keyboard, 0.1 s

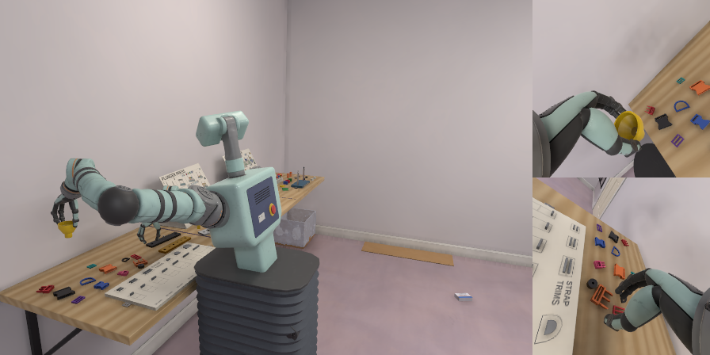R -473 591 1415, 1 100 1, -89 1 -46, 36, tips 12 15 104, 20 64 105, 5 64 105. L -622 400 1090, 0 100 1, 92 1 -38, 48, tips 13 -9 104, 20 -69 106, 5 -70 105. Base. Camera 687, 0 22 97, 100 -1 0

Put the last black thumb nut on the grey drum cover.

R> a6 f6 s14 q2 L> x15
